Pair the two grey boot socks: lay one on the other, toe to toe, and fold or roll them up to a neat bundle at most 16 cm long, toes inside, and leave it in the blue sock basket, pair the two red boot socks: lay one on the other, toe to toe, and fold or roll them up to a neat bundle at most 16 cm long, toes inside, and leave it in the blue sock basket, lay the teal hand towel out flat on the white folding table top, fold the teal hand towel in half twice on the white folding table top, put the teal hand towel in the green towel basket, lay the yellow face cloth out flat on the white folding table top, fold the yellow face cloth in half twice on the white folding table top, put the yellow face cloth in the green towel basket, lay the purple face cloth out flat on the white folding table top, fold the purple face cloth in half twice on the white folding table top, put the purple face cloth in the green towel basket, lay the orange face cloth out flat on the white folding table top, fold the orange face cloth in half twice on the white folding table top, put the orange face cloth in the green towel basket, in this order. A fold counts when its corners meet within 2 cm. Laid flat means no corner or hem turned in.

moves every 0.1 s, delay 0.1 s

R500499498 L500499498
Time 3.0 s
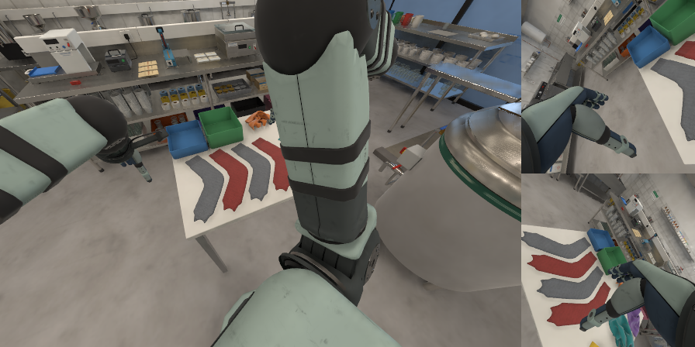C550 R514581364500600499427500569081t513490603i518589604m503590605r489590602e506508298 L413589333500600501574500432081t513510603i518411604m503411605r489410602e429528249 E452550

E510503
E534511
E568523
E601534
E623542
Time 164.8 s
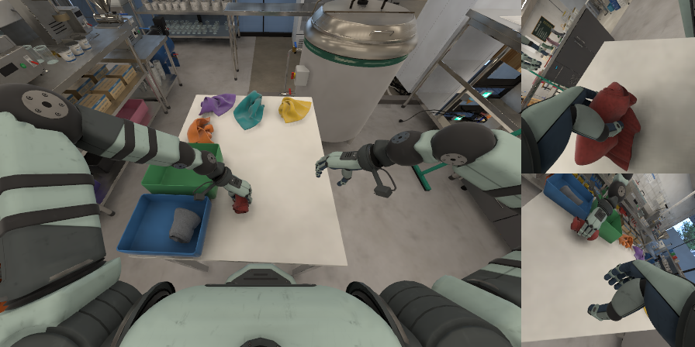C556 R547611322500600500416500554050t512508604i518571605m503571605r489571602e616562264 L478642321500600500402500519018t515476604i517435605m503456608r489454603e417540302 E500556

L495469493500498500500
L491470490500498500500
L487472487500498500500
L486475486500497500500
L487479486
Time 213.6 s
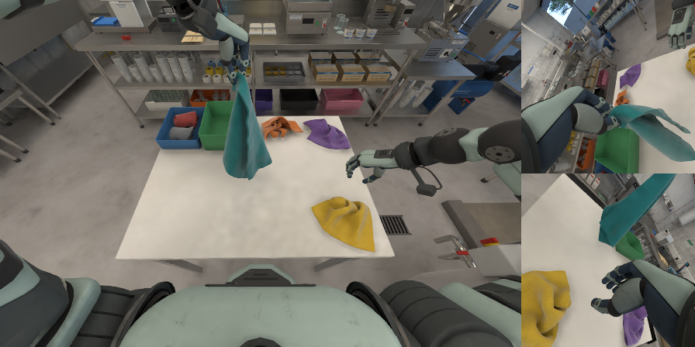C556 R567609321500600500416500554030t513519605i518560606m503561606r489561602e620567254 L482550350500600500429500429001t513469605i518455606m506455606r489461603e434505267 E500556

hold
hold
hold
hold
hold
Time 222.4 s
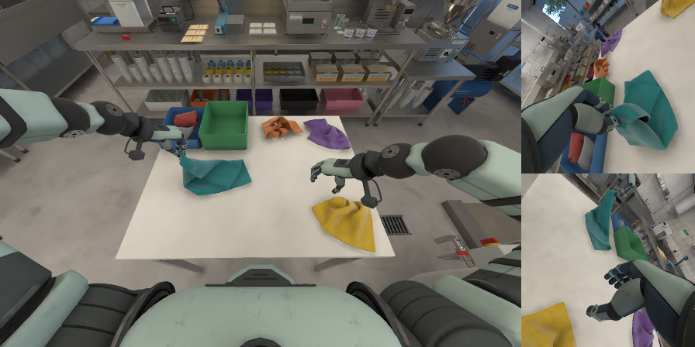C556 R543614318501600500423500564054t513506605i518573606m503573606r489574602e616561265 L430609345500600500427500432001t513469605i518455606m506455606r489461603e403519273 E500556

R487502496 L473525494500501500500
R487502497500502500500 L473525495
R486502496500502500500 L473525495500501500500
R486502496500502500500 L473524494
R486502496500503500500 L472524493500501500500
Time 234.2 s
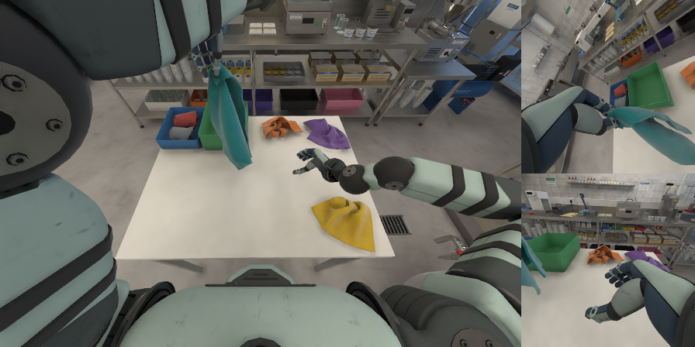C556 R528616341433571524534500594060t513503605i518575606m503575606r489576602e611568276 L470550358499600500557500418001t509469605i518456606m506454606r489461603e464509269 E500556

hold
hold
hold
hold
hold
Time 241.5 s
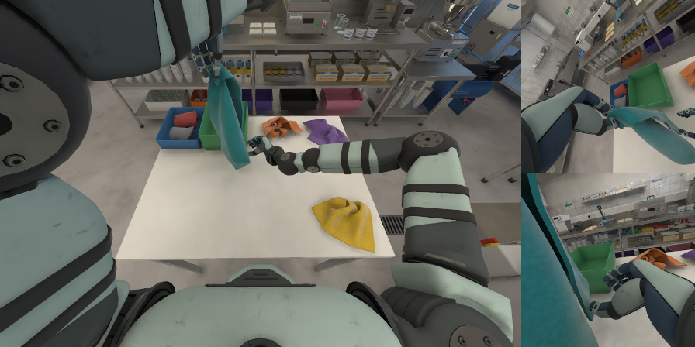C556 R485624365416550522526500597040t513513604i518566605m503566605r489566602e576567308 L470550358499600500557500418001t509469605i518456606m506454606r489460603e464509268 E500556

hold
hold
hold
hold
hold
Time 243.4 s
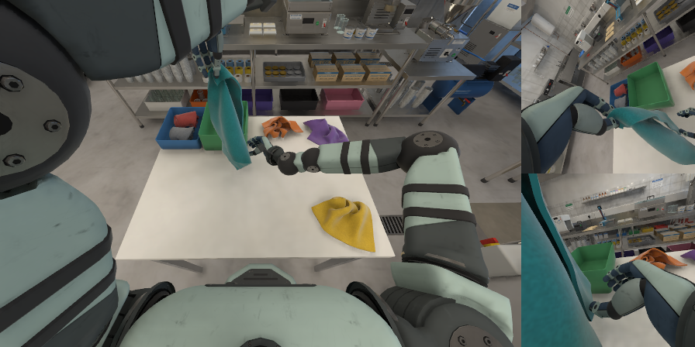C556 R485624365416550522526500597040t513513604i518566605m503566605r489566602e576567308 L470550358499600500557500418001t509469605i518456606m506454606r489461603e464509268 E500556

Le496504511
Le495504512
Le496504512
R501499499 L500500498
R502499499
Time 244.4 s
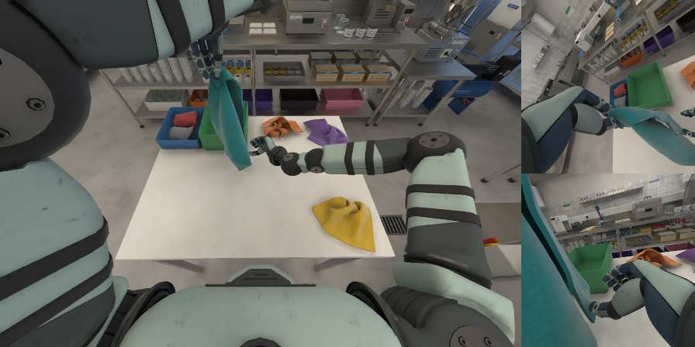C556 R489624365417550524528500596040t513513604i518566605m503566605r489566602e579567306 L470551358499600500557500418001t509469605i518456606m506454606r489460603e461510272 E500556

R511499497500503500500 L500502499e498503506
R511499496500503500500 L500502498
R510500496 L499502498500499499500
R511500496501503499500 L499502499
R510499495501504500500
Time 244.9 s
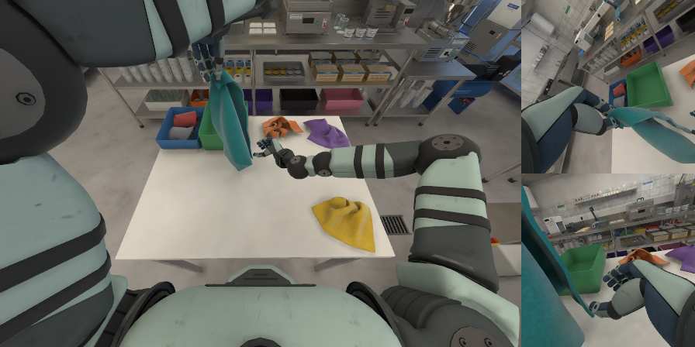C556 R495624363418550527532500595040t513513604i518566605m503566605r489566602e583567304 L470553358500600500558500418001t509469605i518456606m506454606r489460603e460510273 E500556

R510500495500506500500 L501501501
R510501494500506500500 L502501503
R509501494500507500500 L504501506
R509501493500507500500 L505501507
R508501493500506500500 L506500507
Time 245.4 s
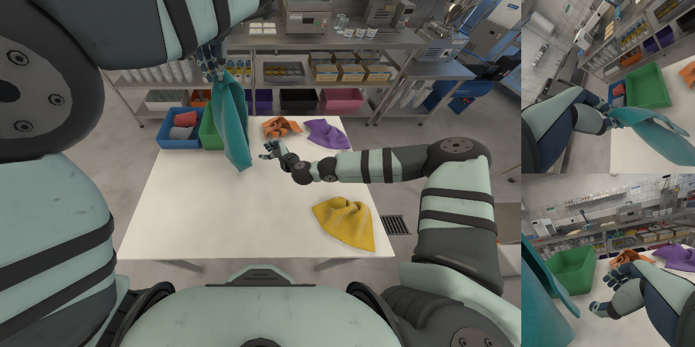C556 R500625361421550536541500591040t513513604i518566605m503566605r489566602e586567303 L471554360500600500558500419001t509469605i518456606m506454606r489460603e462512275 E500556

R507502494500505500500 L505500507
R505501495500504500500 L503500504
R502500497 L501500502
R500499498500501500500
hold
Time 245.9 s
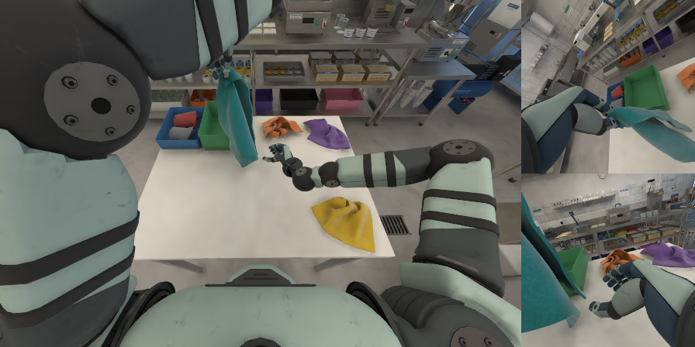C556 R504625359424550542549500587040t513513604i518566605m503566605r489566602e587567302 L474554363500600500558500419001t509469605i518456606m506454606r489460603e466515278 E500556

hold
hold
hold
hold
hold
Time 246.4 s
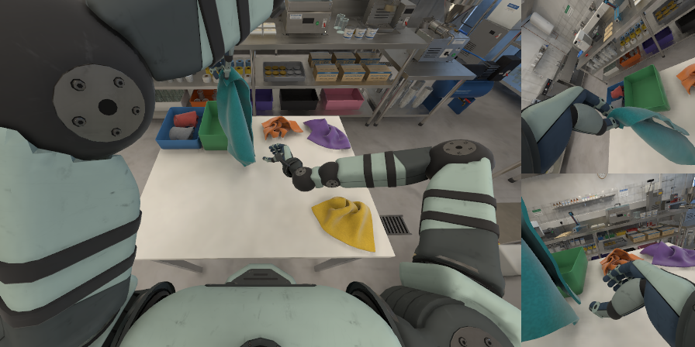C556 R504625359424550542549500587040t513513604i518566605m503566605r489566602e587567302 L474554363500600500558500419001t509469605i518456606m506454606r489460603e466515278 E500556

hold
hold
hold
hold
hold
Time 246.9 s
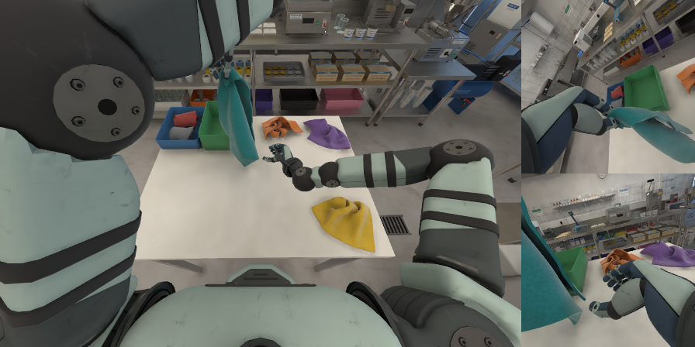C556 R504625359424550542549500587040t513513604i518566605m503566605r489566602e587567302 L474554363500600500558500419001t509469605i518456606m506454606r489460603e466515278 E500556

hold
hold
hold
hold
hold
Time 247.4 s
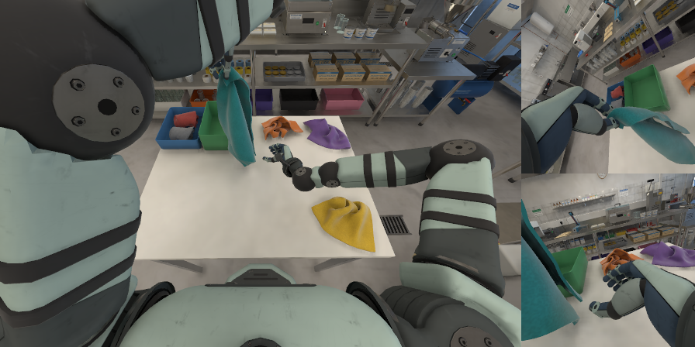C556 R504625359424550542549500587040t513513604i518566605m503566605r489566602e587567302 L474554363500600500558500419001t509469605i518456606m506454606r489460603e466515278 E500556

hold
hold
hold
hold
hold
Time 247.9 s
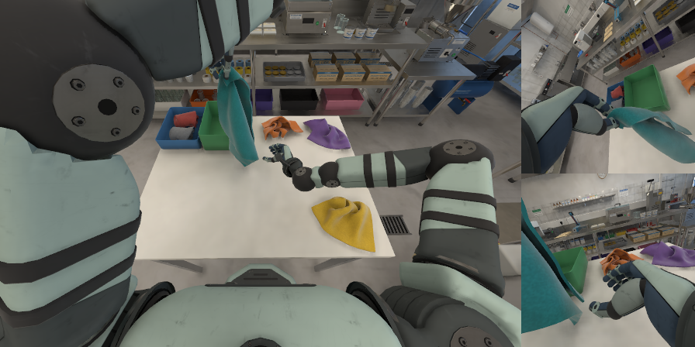C556 R504625359424550542549500587040t513513604i518566605m503566605r489566602e587567302 L474554363500600500558500419001t509469605i518456606m506454606r489460603e466515278 E500556

hold
hold
hold
hold
hold
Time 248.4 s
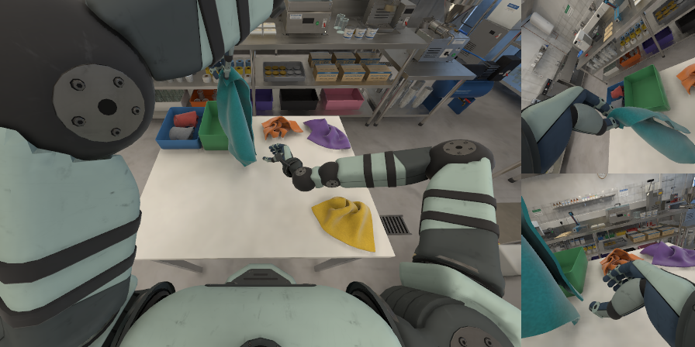C556 R504625359424550542549500587040t513513604i518566605m503566605r489566602e587567302 L474554363500600500558500419001t509469605i518456606m506454606r489460603e466515278 E500556

hold
hold
hold
hold
hold
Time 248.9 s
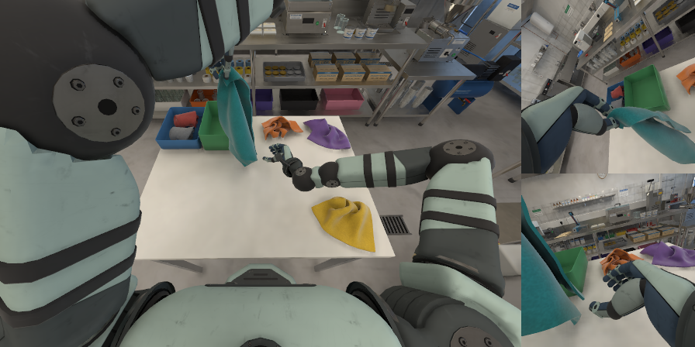C556 R504625359424550542549500587040t513513604i518566605m503566605r489566602e587567302 L474554363500600500558500419001t509469605i518456606m506454606r489460603e466515278 E500556

hold
hold
R498500499500501499500
R497501499500502499500
R495502499500503500500
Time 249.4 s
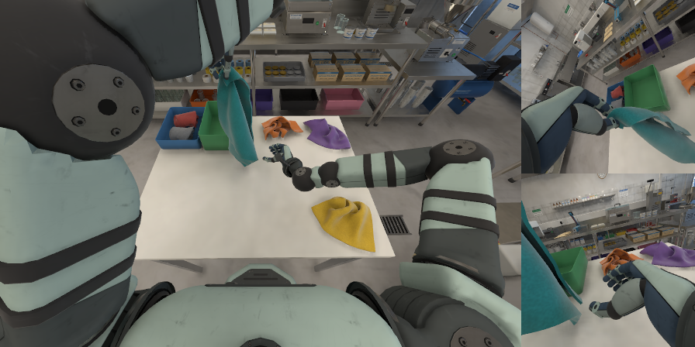C556 R504625359425550543549500587040t513513604i518566605m503566605r489566602e587567302 L474554363500600500558500419001t509469605i518456606m506454606r489460603e466515278 E500556

R493503499500504500500
R492503500500506500500
R491503500500506500500
R490502501500506500500
R490501501500506499500
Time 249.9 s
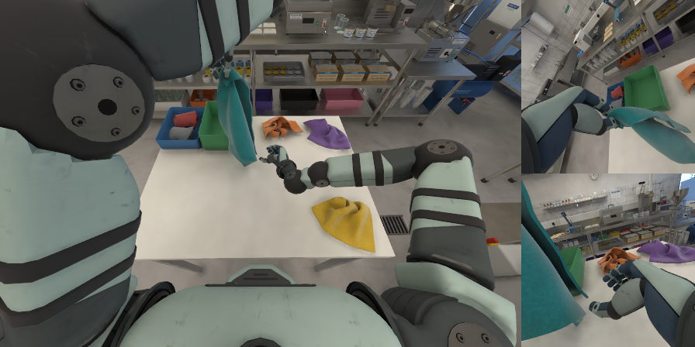C556 R501627359428550549556500583040t513513604i518566605m503566605r489566602e582571305 L474554363500600500558500419001t509469605i518456606m506454606r489460603e466515278 E500556

R492500502
R492500502500502500500
R492499502
R492499503
R492499504
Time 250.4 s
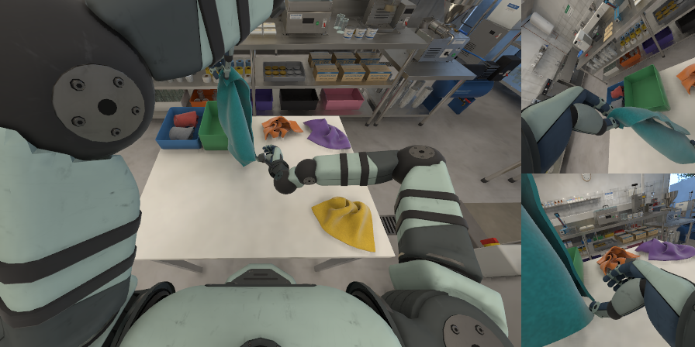C556 R497628361432550553561500579040t513513604i518566605m503566605r489566602e578577307 L474554363500600500558500419001t509469605i518456606m506454606r489460603e466515278 E500556

R492499504
R492499504
R491499504
R492499505
R493499505
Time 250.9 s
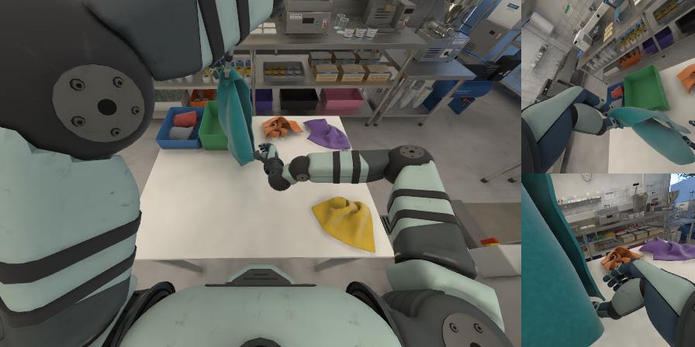C556 R493628364432550553561500579040t513513604i518566605m503566605r489566602e574578309 L474554363500600500558500419001t509469605i518456606m506454606r489461603e466515278 E500556

R493499504
R494499504
R496499503
R497499501
hold
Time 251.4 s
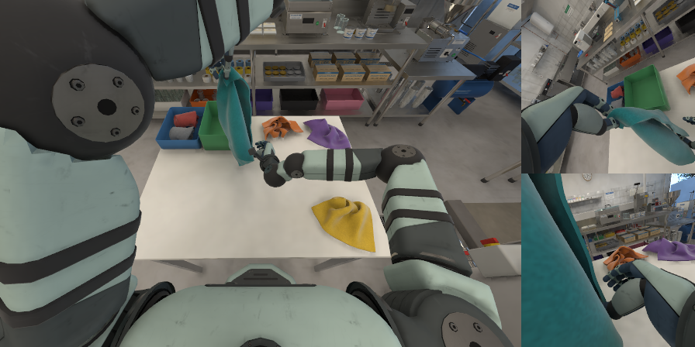C556 R490628367432550553561500579040t513513604i518566605m503566605r489566602e571579309 L474554363500600500558500419001t509469605i518456606m506454606r489460603e466515278 E500556

hold
hold
hold
hold
hold
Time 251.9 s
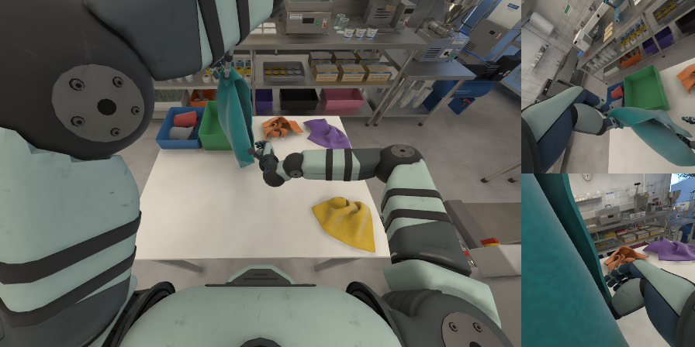C556 R490628367432550553561500579040t513513604i518566605m503566605r489566602e571579310 L474554363500600500558500419001t509469605i518456606m506454606r489460603e466515278 E500556

hold
hold
hold
hold
hold
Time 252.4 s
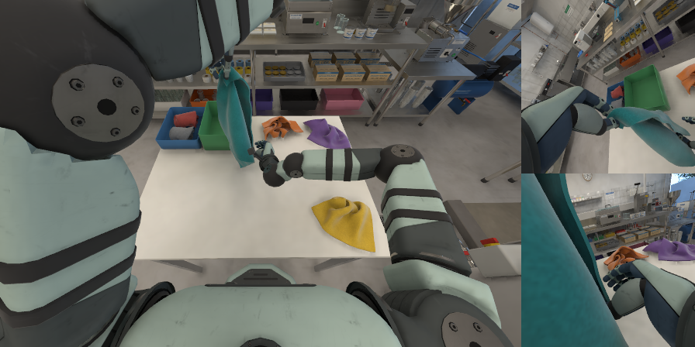C556 R490628367432550553561500579040t513513604i518566605m503566605r489566602e571579310 L474554363500600500558500419001t509469605i518456606m506454606r489460603e466515278 E500556

hold
hold
hold
Rt500502500i500498500m500499500r500499500
Rt500505500i500495500m500496500r500495500
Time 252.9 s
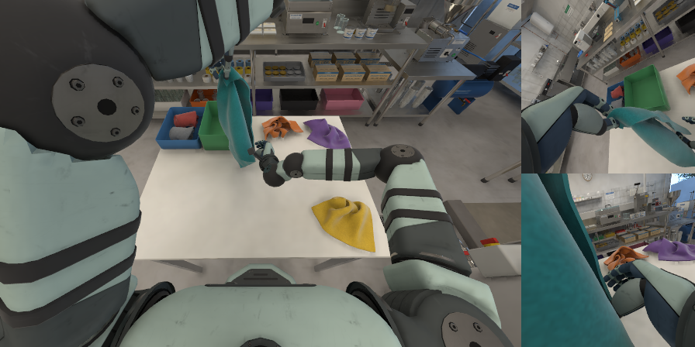C556 R490628367432550553561500579040t513513604i518566605m503566605r489566602e571579310 L474554363500600500558500419001t509469605i518456606m506454606r489460603e466515278 E500556

R499499498i500495500
Rt500504500i500495500m500496500r500495500
R498499498t500504500i500495500m500496500r500495500
R498499498i500495500m500496500r500495500
Rt500504500i500494500m500496500r500495500
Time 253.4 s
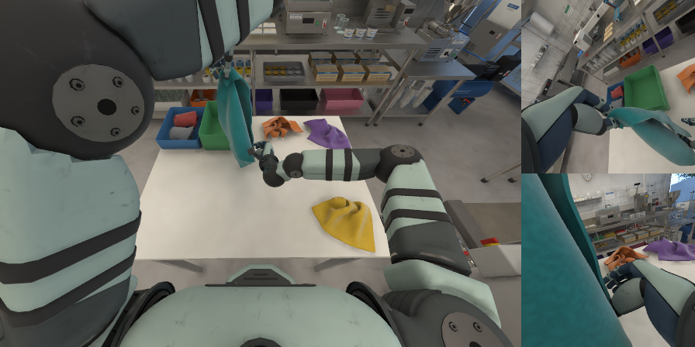C556 R490628367432550553561500579029t513518604i518559605m503561605r489560602e570579310 L474554363500600500558500419001t509469605i518456606m506454606r489461603e466515278 E500556

R499499498t500504500i500494500m500496500r500495500
Rt500504500i500494500m500496500r500495500
R499499498t500504500i500494500m500496501r500495500
R499499497t500504500i500494500m500496501r500495500
Rt500504500i500494500m500495500r500495500
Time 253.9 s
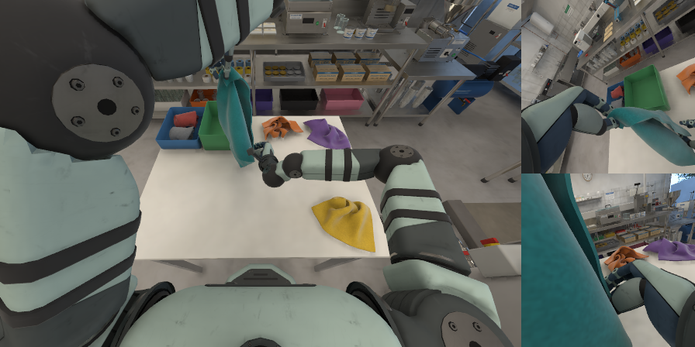C556 R489627366432550553561500579017t513523604i518551606m503555605r489552602e570579310 L474554363500600500558500419001t509469605i518456606m506454606r489460603e466515278 E500556

R499500498t500504500i500494500m500494500r500495500
Rt500504500i500494499m500494499r500495500
R498499498t500504500i500493498m500495500r500495500
Rt500505500i500494498m500495500r500495500
R499499498t500505500m500495500r500494500
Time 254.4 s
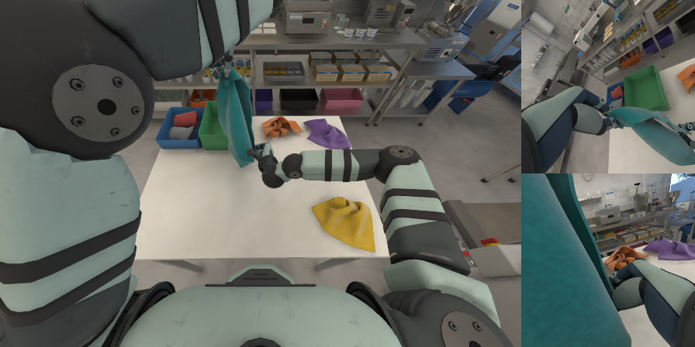C556 R489628366432550553561500579004t513528605i518542605m503547605r489545602e570580310 L474554363500600500558500419001t509469605i518456606m506454606r489460603e466515278 E500556

R499499498t500506500m500495500r500495500
Rt500505500m500494500
Rt500510497m500497499
Rt502525490i498487494m501493496
Rt504537480i497479489m501490493
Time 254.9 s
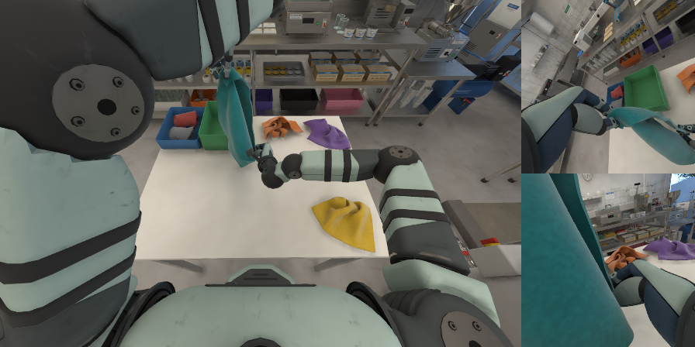C556 R489627365432550553561500579000t513529606i518542606m503541606r489539602e570580310 L474554363500600500558500419001t509469605i518456606m506454606r489460603e466515278 E500556

Rt505540476i497477487m501489493
Rt505538477
hold
hold
hold
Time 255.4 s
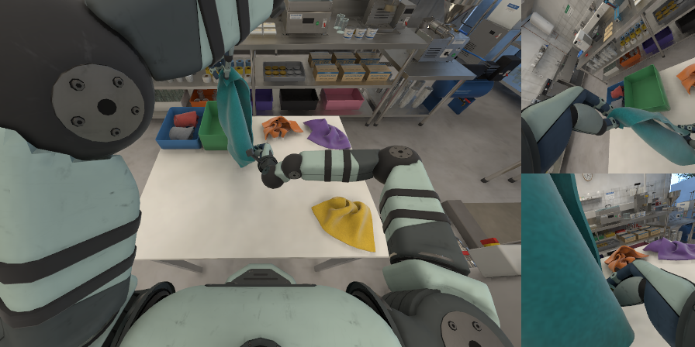C556 R489627365432550553561500579000t513534605i518542605m504540605r489539602e570580310 L474554363500600500558500419001t509469605i518456606m506454606r489460603e466515278 E500556

hold
hold
hold
hold
hold
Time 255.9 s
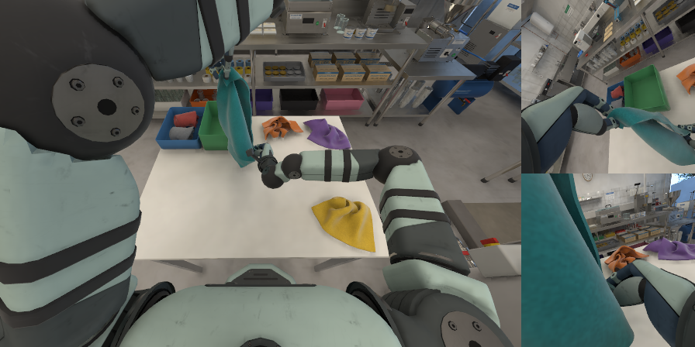C556 R489627365432550553561500579000t513534605i518542605m504540605r489539602e570580310 L474554363500600500558500419001t509469605i518456606m506454606r489460603e466515278 E500556

hold
hold
R502499498500499499500 L498499498500501500500
R505498498499498498500 L496500498500503500500
R511495498498496496500 L493501498501505500500
R515493498496494494500 L490502497501507500500
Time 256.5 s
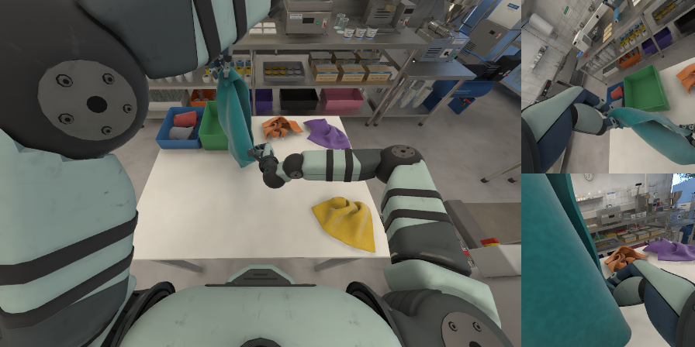C556 R490627365432552552560500580000t513534605i518542605m504540605r489539602e571579309 L473554363500600500556500417001t509469605i518456606m506454606r489461603e465514278 E500556

R518491498495493491500e519492493 L488503496500510500500
R520489498494492490500 L487504496500511500500
R520488498494492490500 L487504496500511500500
R519487498494492490500i497477487 L487504496500512499500
R518486498494492489500 L487505496500512499500
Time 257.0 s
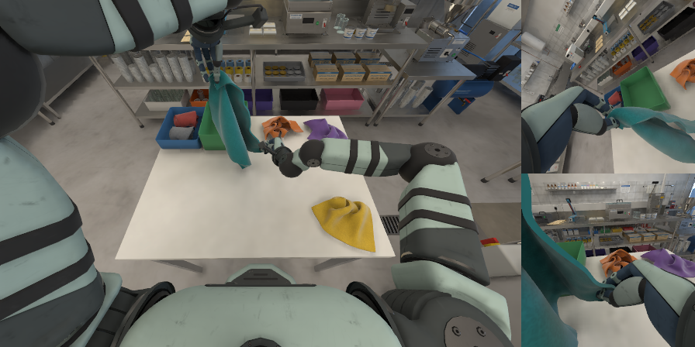C556 R500623364435566538549499587000t513534605i518542605m504540605r489539602e581573306 L468556362500600500542500409001t510469605i518456606m506454606r489461603e452509275 E500556

R518484498495491489500 L487506497500512500500
R517484498496491489500 L487505497500511500500
R517483497496492489500 L487506497500511500500
R515481497496492489500 L487506496500511500500
R513480497496492488500 L487507496500511500500
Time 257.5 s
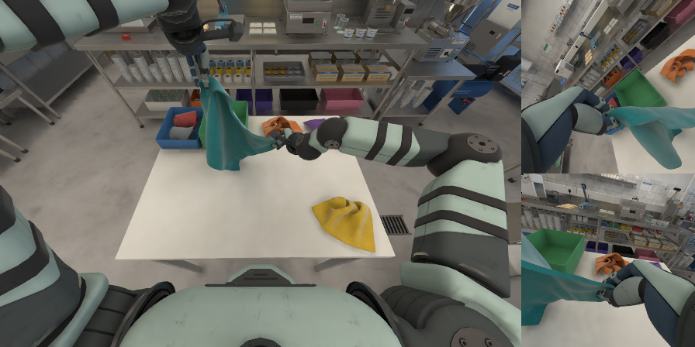C556 R510616363444580522535499594000t513535604i518542606m504540605r489539602e586563302 L461559361500600500521500402001t510469605i518456606m506454606r489461603e438507272 E500556

R511479498496492488500 L487507496500511499500
R509478497497492488500 L487507497500512499500
R508477497498491488500e495484498 L487506497500512500500
R507476496498491488500 L487507496500511500500
R506475496498492488500 L487507496500511500500
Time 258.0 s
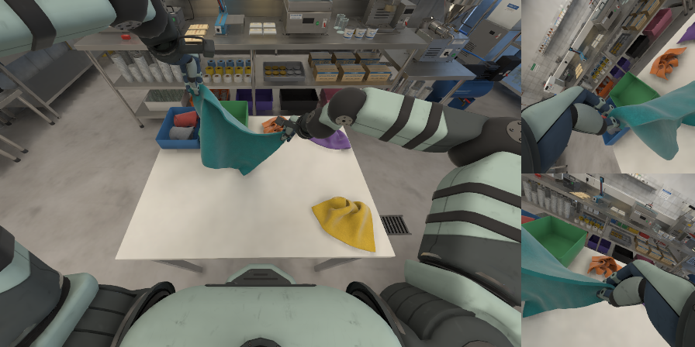C556 R516606361461591509520499598000t513535604i518543606m504540605r489539602e586552299 L455563360500600500500500400001t511469605i518456606m506454606r489461603e426508271 E500556

R504474496498492488500 L487508497500511500500
R502474497499492488500 L487508497500511500500
R500474498499492488500 L487508496500511500500
R499474498499492488500e481474495 L488507496500512500500
R497473497500492488500e479470491 L488508497500512500500
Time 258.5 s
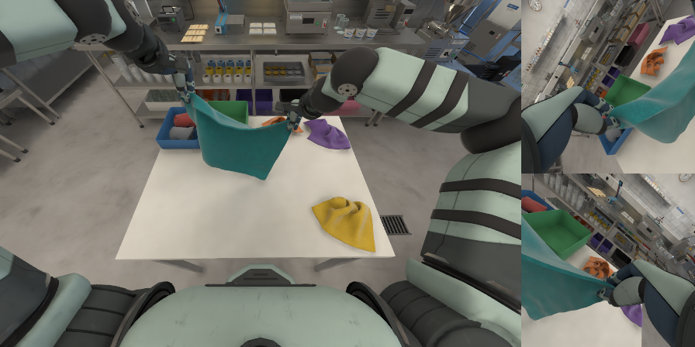C556 R519593360480598502505499600000t513536604i518543606m504540605r489539602e580541298 L448568359500600501480501402001t511469605i518456606m506454606r489461602e415511269 E500556

R495471496501491488500e477469489 L488508496500511500500
R493472496501492488500t505534479e476471488 L488508496500511499500
R493474496501493489500e476475489 L489507497500510499500
R493477496501494491500e477478489 L491507498500509500500
R495484497500495494500e482484490 L494504498500506500500
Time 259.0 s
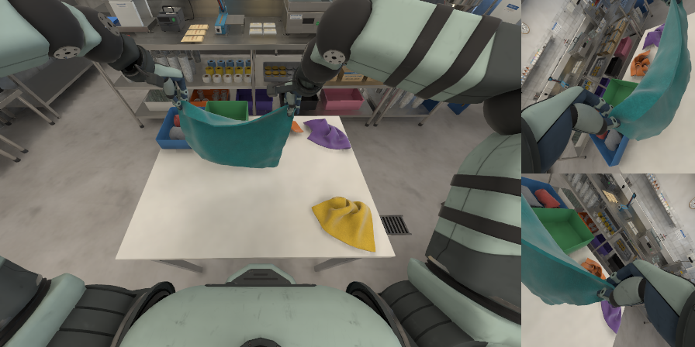C556 R517579359501600501490499600000t513536604i518543606m504540605r489539602e569526292 L442572358501600501461501408001t512469605i518456606m506454606r489461602e407515269 E500556

R498490497500497496500e488490493 L497502498500504500500
R500495498
hold
hold
hold
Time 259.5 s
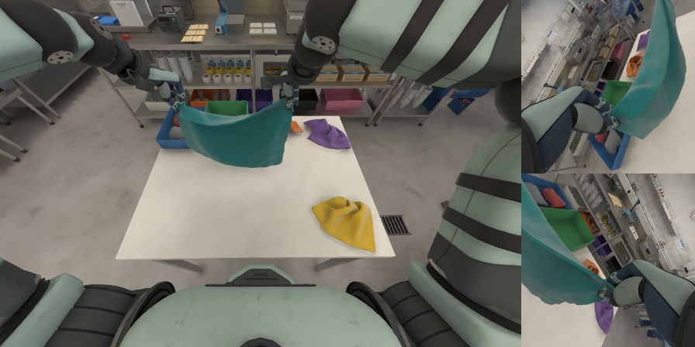C556 R515574358508600501485500599000t513536604i518543606m504540605r489539602e563521289 L440574358501600501455501411001t512469605i518456606m506454606r489461602e405516269 E500556

hold
hold
R502499498 L502499498
L503499498
hold
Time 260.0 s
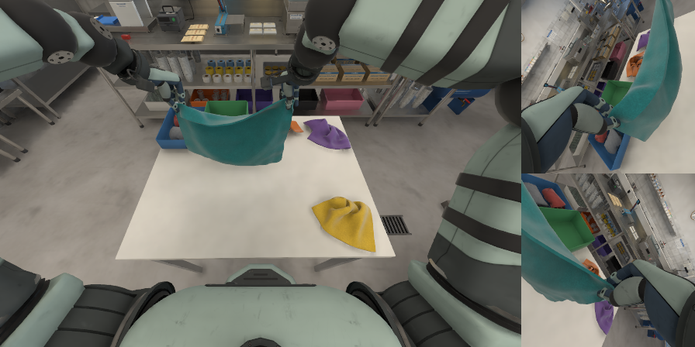C556 R515574358508600501486500599000t513536604i518543606m504541605r489539602e564521289 L440574358501600500455501411001t512469605i518456606m506454606r489461602e405516269 E500556

hold
hold
hold
hold
hold
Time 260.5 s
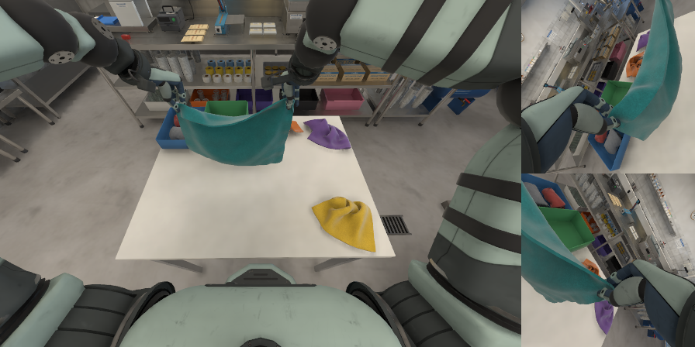C556 R515574358508600501486500599000t513536604i518543606m504541605r489539602e564521289 L441574358501600500455501411001t512469605i518456606m506454606r489461602e405516269 E500556

hold
hold
hold
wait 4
R502499504 L501499504
R503499510 L502499510
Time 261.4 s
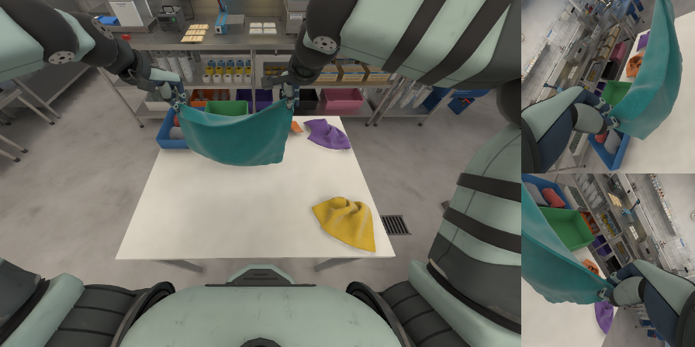C556 R515574358508600501486500599000t513536604i518543606m504541605r489539602e564521289 L441574358501600500455501411001t512469605i518456606m506454606r489461602e405516269 E500556

R505500520500499501500 L503500520
R506501528500498502500 L503501528
R507502532500498503500 L503502532500500501500
R507503529500499504500 L502502529
R506503521500499504500 L502503521
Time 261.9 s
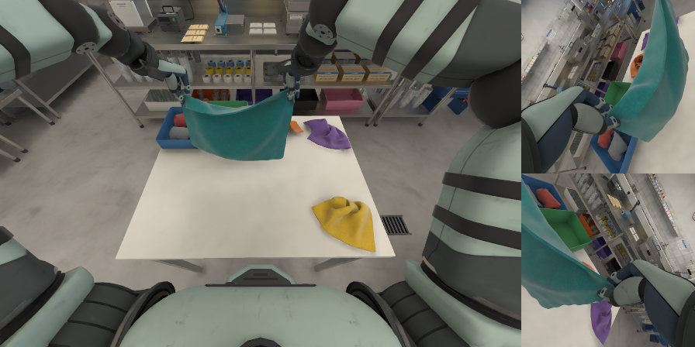C556 R517574370505600500484500599000t513536604i518543606m504540605r489539602e561524293 L441574369500600500455500411001t512469605i518456606m506454606r489461602e411518278 E500556

R505504513501498503500 L501504513
R503508503501498502500 L501508503500501500500
R502513495500498501500 L500513495500502500500
R501520488500498501500 L499520487
R502526483 L498525483500502500500e484506496
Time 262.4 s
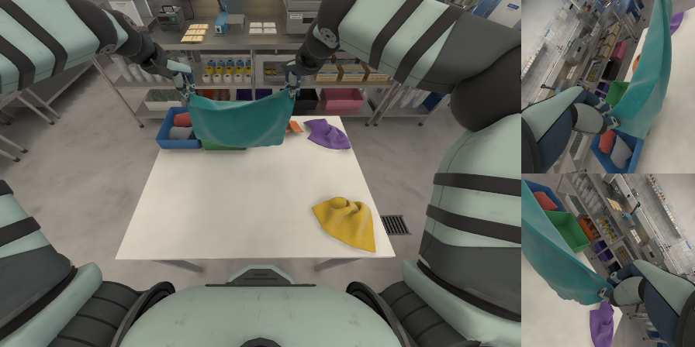C556 R519579375501600500481500598000t513536604i518543606m504540605r489539602e563528295 L442579375500600500454500411001t512469605i518456606m506454606r489461602e414521284 E500556

R502527480500498500500 L499526481e483507496
R502525480 L500525481500502500500
R502523481499498500500 L500523480
R502522481499497501500 L500521480500501500500
R501521480500497501500e515511501 L500520480500502500500
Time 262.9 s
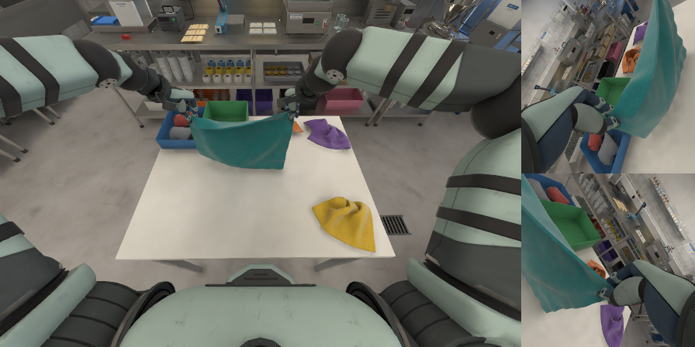C556 R520592367501600500478500597000t513536604i518543606m504540605r489539602e572531295 L441592366500600500452500413001t512469605i518456606m506454606r489461602e405523281 E500556

R501521479500497500500 L501520479
R501520479 L501520479
R501521478499498500500 L500520479500501500500
R501520478499497500500 L501519478500502500500
R501519478500497500500 L501519478
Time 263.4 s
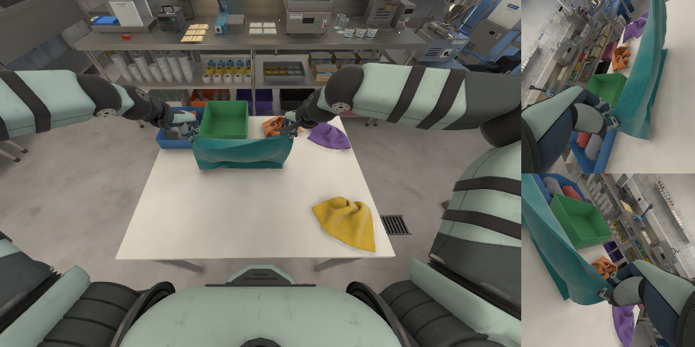C556 R520603356500600500473500596000t513536604i518543606m504540605r489539602e579535294 L441603356500600500450500414001t512469605i518456606m506454606r489462602e399525277 E500556

R501520478500497500500 L501520478500501500500
R500520478500497500500 L500519478500502500500
R501520478 L500519478
R501519478500498500500 L501519479500501500500
R501519478 L501519478500502500500
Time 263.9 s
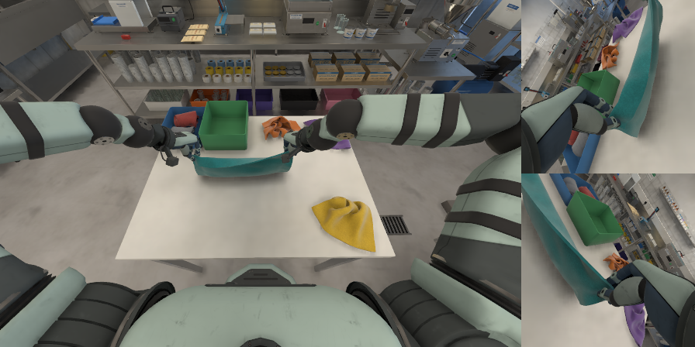C556 R520614345500600500468500595000t513536604i518543606m504540605r489539602e583538294 L441614345500600500447500415001t512469605i518456606m506454606r489462602e394528274 E500556

R501519478500498500500e505511504 L501519478
R501520478499498500500 L500519478500501500500
R501519478499498500500 L500518478500501500500e490512498
R501519478500498500500 L500518478500502500500e489513498
R500519478500498500500 L501518478500502500500e491513499
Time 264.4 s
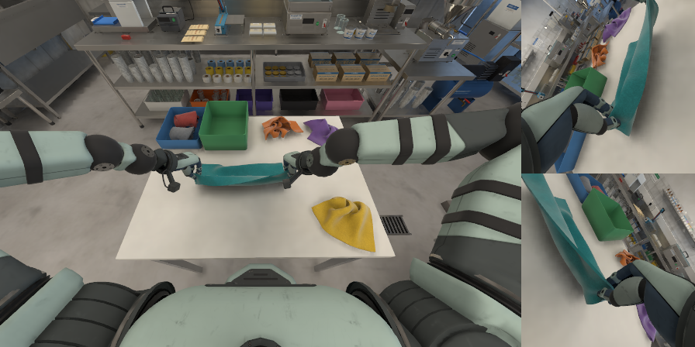C556 R520625334500600500465500594000t513536604i518543606m504540605r489539602e585543296 L441624334500600500445500416001t512469605i518456606m506454606r489462602e389533273 E500556

R500519478500498501500 L501519478
R501519478500498500500 L500520478500501500500
R502519479500498500500 L501519479
R501520479500498500500 L501519479500501500500
R501520479500497500500 L500519479
